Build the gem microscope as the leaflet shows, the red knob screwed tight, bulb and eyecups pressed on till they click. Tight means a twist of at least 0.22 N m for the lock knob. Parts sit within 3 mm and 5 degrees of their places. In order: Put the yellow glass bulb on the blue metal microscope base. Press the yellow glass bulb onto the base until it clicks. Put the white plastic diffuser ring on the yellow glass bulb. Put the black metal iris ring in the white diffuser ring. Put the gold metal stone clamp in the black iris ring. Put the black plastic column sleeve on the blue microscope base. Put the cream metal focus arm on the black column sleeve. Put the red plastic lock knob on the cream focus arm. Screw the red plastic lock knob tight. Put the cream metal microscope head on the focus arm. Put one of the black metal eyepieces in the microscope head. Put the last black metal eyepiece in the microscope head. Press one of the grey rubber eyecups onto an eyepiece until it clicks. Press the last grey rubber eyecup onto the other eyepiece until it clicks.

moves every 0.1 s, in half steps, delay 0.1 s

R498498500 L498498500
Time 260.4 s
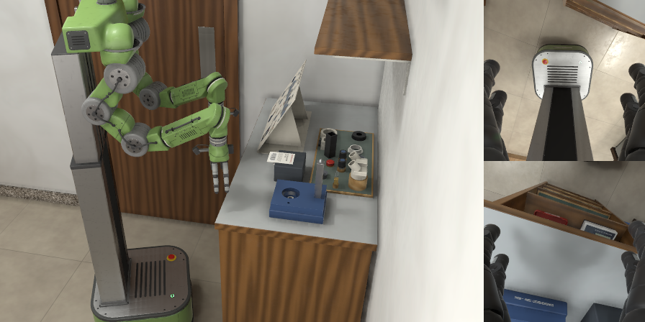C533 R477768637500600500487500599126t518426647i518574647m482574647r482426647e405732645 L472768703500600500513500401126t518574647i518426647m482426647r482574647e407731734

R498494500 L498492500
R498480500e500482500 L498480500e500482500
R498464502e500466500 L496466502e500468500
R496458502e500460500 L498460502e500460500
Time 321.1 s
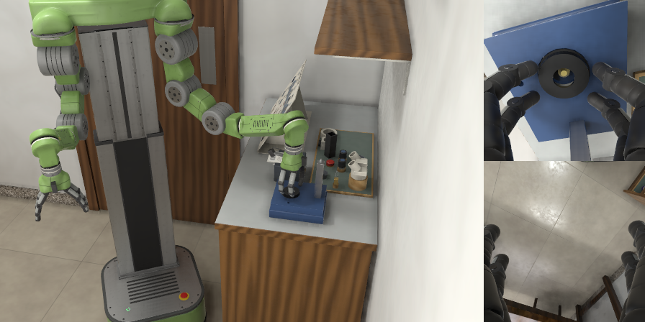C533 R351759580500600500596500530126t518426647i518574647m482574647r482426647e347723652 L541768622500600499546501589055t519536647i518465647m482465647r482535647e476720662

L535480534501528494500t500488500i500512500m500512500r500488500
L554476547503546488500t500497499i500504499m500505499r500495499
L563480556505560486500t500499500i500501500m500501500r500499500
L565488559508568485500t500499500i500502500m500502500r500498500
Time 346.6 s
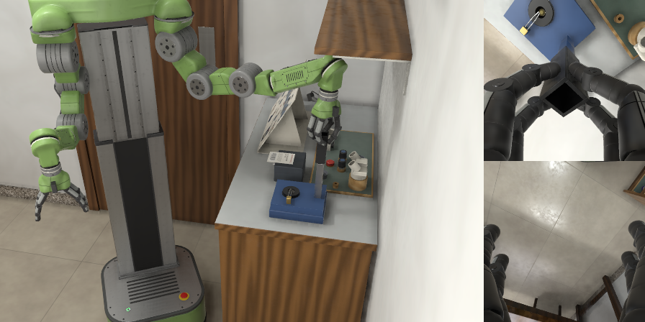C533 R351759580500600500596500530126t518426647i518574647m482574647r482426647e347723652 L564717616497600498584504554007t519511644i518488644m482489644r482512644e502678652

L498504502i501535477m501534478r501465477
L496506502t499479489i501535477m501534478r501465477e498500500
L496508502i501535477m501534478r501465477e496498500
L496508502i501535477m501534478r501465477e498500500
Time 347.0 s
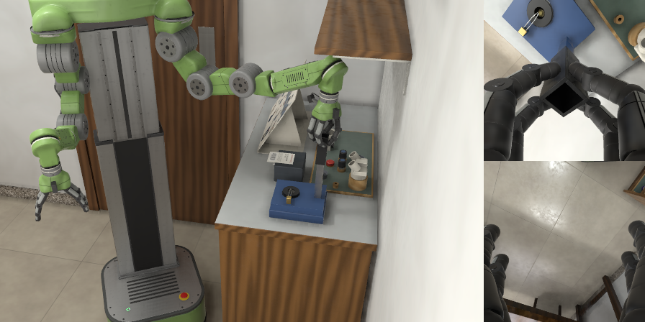C533 R351759580500600500596500530126t518426647i518574647m482574647r482426647e347723652 L564718616497600499584503554007t519511644i518488644m482489644r482512644e501678652

Li501535477m501534478r501465477
L496498502500498500500i501535477m501533478r501465477
Li501535477m501533478r501465477
Li501535477m501533478r501465477
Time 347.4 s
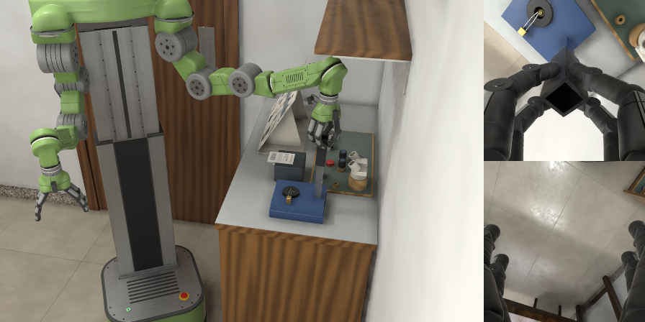C533 R351759580500600500596500530126t518426647i518574647m482574647r482426647e347723652 L564719616496600499584503555007t519511644i518489644m482489644r482512644e501678652

Li501535478m501533479r501465478
Li501535478m501533479r501465478
L496498504i501535478m501533479r501466478
Li501535477m501533479r501466478
Li501534477m501533479r501466478
Lt498480489i501534477m502533479r501466478
Li502534477m502533479r502466478
Li502534477m502533479r502466478
R498500502 L496506502t499479489i502535477m502533479r502465478
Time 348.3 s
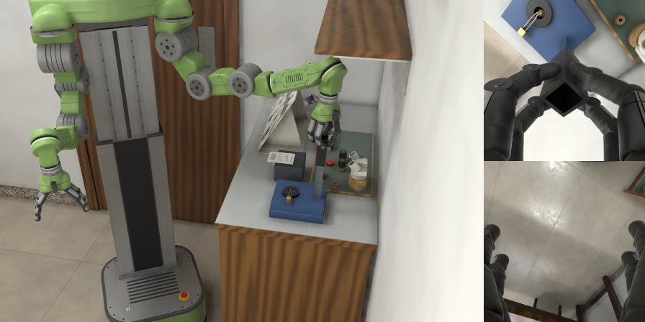C533 R351759580500600500596500530126t518426647i518574647m482574647r482426647e347723652 L564719616497600499584503555007t519512644i518489644m482489644r482512644e501679652

L496520502i502535477m502533478r502465477
L496538504i502535477m502534478r502465477e496526502
L496556502i502535477m502533478r502465477e496538502
L496566502i502535477m502533479r502465478e496548502
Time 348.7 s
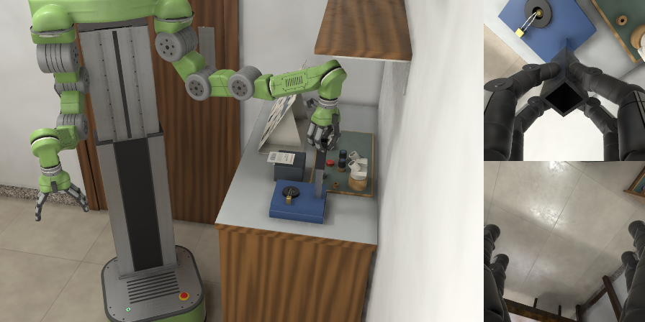C533 R351759580500600500596500530126t518426647i518574647m482574647r482426647e347723652 L564724617497600499584503555007t519511644i518489644m482489644r482512644e500682652

L496568502i502535477m502533479r502466478e496546502
L498568504i502535477m502533479r502466478
L498568504i502534477m502533479r502466478
L498562502t498480489i502534477m502533479r502466478
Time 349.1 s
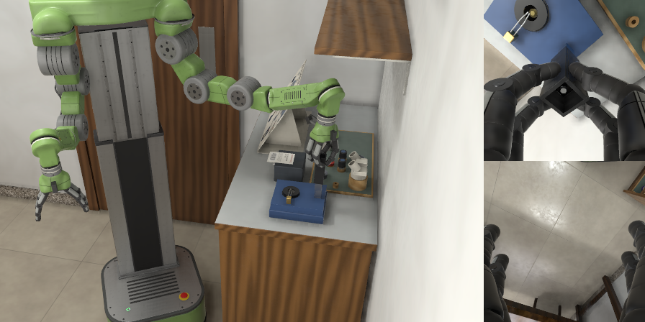C533 R351759580500600500595500530126t518426647i518574647m482574647r482426647e347723652 L564740616496600499584503555007t519511644i518489644m482489644r482512644e500692653

L496554502i502534477m502533479r502466478
L498540504i502535477m502533479r502466478
L498526502i502535477m502533479r502466478
L498512502i502535477m502533479r502466478
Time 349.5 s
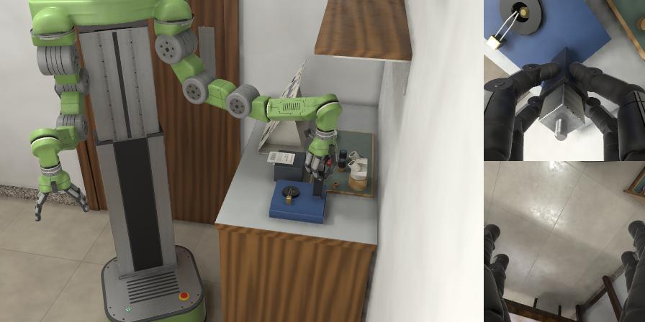C533 R351759580500600500596500530126t518426647i518574647m482574647r482426647e347723652 L564752617497600499584503555007t519511644i518488644m482489644r482512644e499699653

Li502535476m502533478r502465477
Li502535476m502533478r502466477
Li502535476m502533478r502466477
Li502535476m502533478r502466477
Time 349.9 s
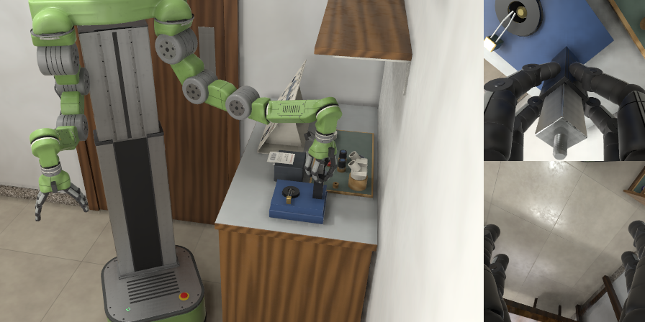C533 R351759580500600500596500530126t518426647i518574647m482574647r482426647e347723652 L564754616497600499584503555007t519511644i518488644m482489644r482512644e498700653

Lt499489495i501520490m501518491r501481491
Lt500501500i500501500m500501500r500499500
Li500499500m500499500r500501500
Lt500501500i500499500m500499500r500502500
L498500502t500501500
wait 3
L498484502t499506500i500494500m500494500r500506501
L498466502t499515501i500485500m500485501r500515501
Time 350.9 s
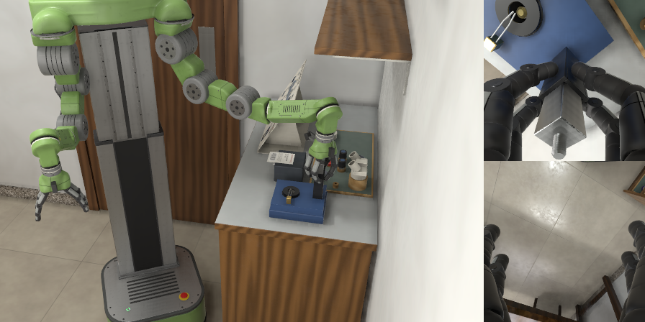C533 R351759580500600500596500530126t518426647i518574647m482574647r482426647e347723652 L564754617496600499584503555013t519514645i518486645m482486645r482514644e499700653

L498438502t499520501i500478500m500478501r500522501
L497414506t500513501i500484501m500485501r500515501
R496500502 L500402518500504500500t500506501i500492501m500492501r500507501
L504408537500508500500i500499501m500499501
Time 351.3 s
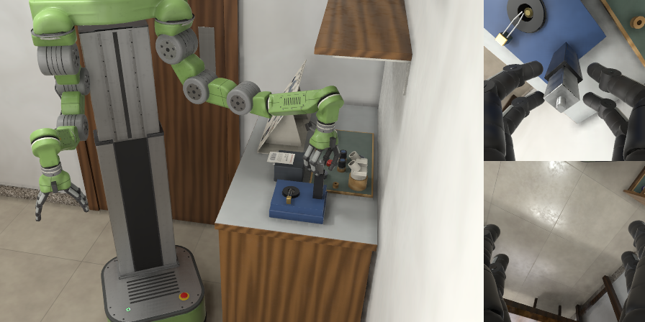C533 R351759580500600500596500530126t518426647i518574647m482574647r482426647e347723652 L564742617497600499584503555049t518532646i518468645m482468646r482532646e499694653

L511438569500512500500
L519472598500516500500
L521500611500520500500
L521514613500524500500
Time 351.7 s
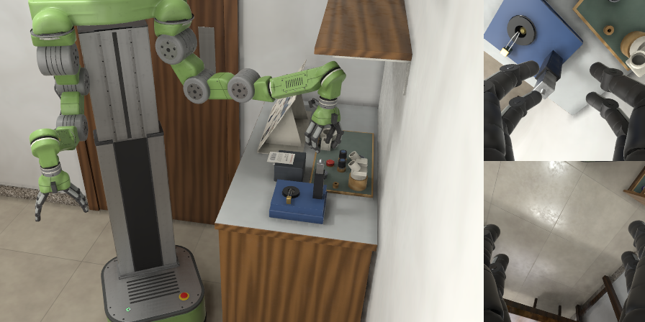C533 R351759580500600500596500530126t518426647i518574647m482574647r482426647e347723652 L567728631497600499588503547051t518533646i518466646m482467647r482533647e500686660

L519526610502526500500
L518530606502526498500
L518536604500528498500e502510546
L516540602500528498500
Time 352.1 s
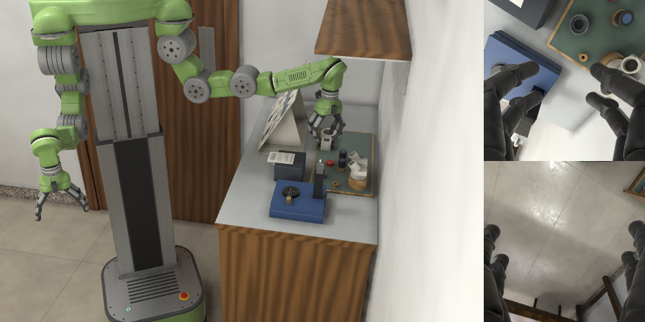C533 R351759580500600500596500530126t518426647i518574647m482574647r482426647e347723652 L573734655498600499595503530051t518533647i518467646m482467647r482533647e500688671

L516544602500528498500
L518550600500528498500
L519550598502528496500
L517550598502528496500
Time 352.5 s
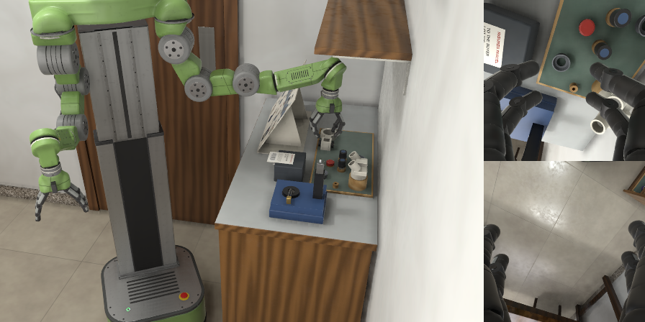C533 R351759580500600500596500530126t518426647i518574647m482574647r482426647e347723652 L577744677498600499600502508051t518533647i518467646m482467647r482533647e502691681

L517552598500526498500
L517552598500524498500
L517552594500522496500
L515550590500520496500
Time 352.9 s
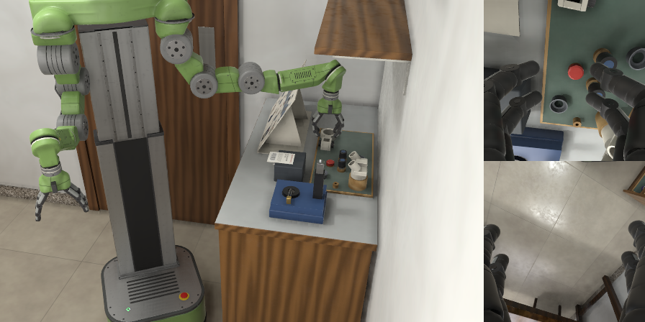C533 R351759580500600500596500530126t518426647i518574647m482574647r482426647e347723652 L582756698498600499599502488051t518533647i518467646m482467647r482533647e506693691

L515540578502516496500
L512532563502510496500e519500530
L508522541500506498500
L502512522500504498500
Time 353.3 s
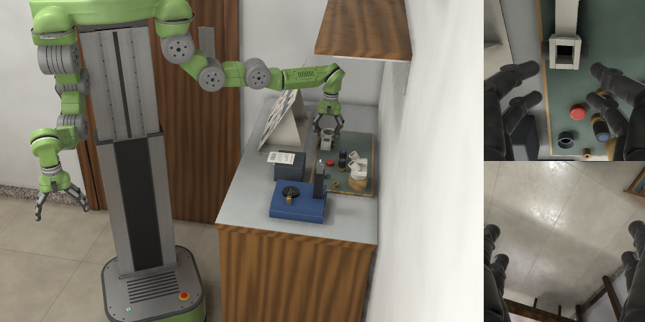C533 R351759580500600500596500530126t518426647i518574647m482574647r482426647e347723652 L585766716499600500597501475051t518533647i518467646m482467647r482533647e511693700

L499502510
hold
hold
hold
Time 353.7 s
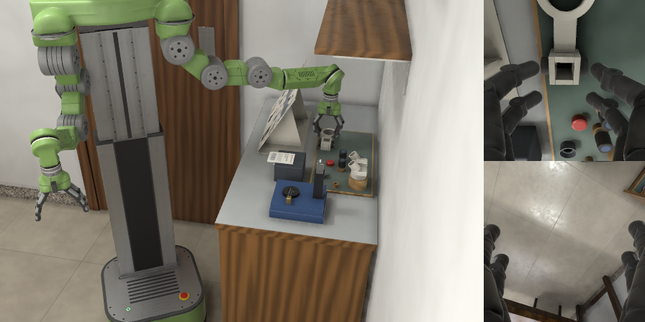C533 R351759580500600500596500530126t518426647i518574647m482574647r482426647e347723652 L586768719500600500596500474051t518533647i518467646m482467647r482533647e512693701

hold
hold
L500498500
hold
hold
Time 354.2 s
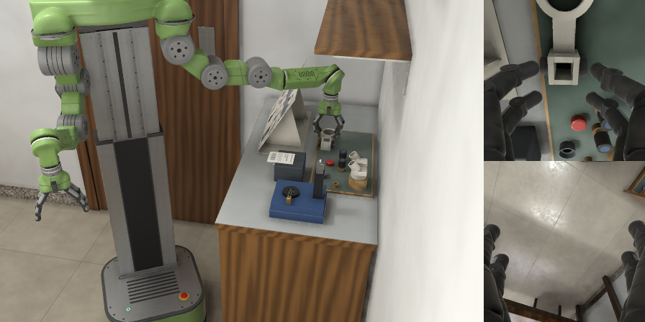C533 R351759580500600500596500530126t518426647i518574647m482574647r482426647e347723652 L586768719500600500596500474051t518533647i518467646m482467647r482533647e512693701

hold
L496510500
L496524502500498500500
L496534502
